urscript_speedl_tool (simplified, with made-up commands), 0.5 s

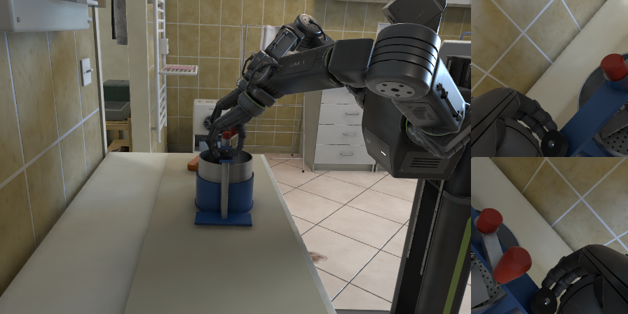R -11 279 1056, 0 100 2, -98 0 -20, 32, tips 11 18 104, 18 62 105, 3 62 105, -10 61 102, -24 63 92. L -7 280 857, 2 100 0, 99 -2 -11, 32, tips 13 -17 104, 18 -62 105, 3 -62 105, -11 -60 102, -23 -62 92. Base. Camera 1275, 1 32 95, 100 -4 0

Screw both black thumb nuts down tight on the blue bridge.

right: speedl(in_tool([-0.003, 0.000, -0.001, 0.00, -0.01, -1.39]), a=5)
right: rq_move(183)
right: set_thumb([0.002, 0.012, 0.001])
right: set_index([0.000, -0.008, 0.000])
right: set_middle([0.000, -0.012, 0.002])
right: set_ring([0.000, -0.014, 0.000])
right: set_little([0.002, -0.009, 0.000])
left: speedl(in_tool([0.002, -0.003, -0.001, 0.00, 0.02, -1.39]), a=5)
left: rq_move(184)
left: set_thumb([-0.001, -0.010, 0.000])
left: set_index([0.000, 0.013, 0.000])
left: set_middle([0.000, 0.010, 0.000])
left: set_ring([0.002, 0.014, 0.000])
left: set_little([0.000, 0.012, 0.000])
set_base([0.000, 0.000, 0.000])
